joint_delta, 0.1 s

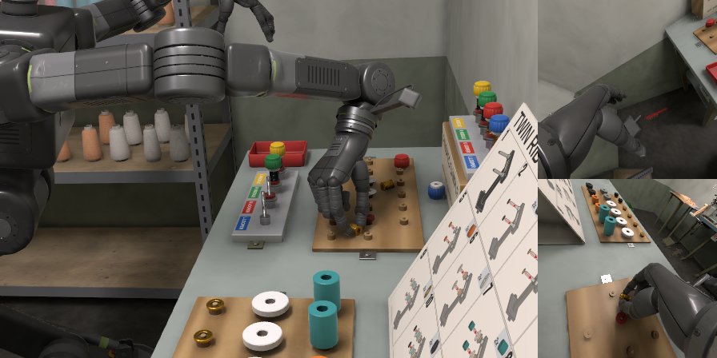R joints 110 30 -120 62 -87 109 -3, 569 -374 23, 15 -22 -97, -83 -55 0, 3, tips 15 34 124, 16 60 125, 6 44 73, -10 40 65, -21 39 59. L joints 96 61 -55 123 73 -98 55, 468 252 196, 0 0 -100, -100 0 0, 96, tips 15 12 123, 21 -106 124, 4 -106 125, -13 -107 122, -28 -104 102. Torso joints 178. Base. Camera 363 -1309 508, 8 92 -39, 99 -12 -7

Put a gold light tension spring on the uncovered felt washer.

R502501500502500502500497t501507498i501495498m500500497r500500497l500500498 B500500500
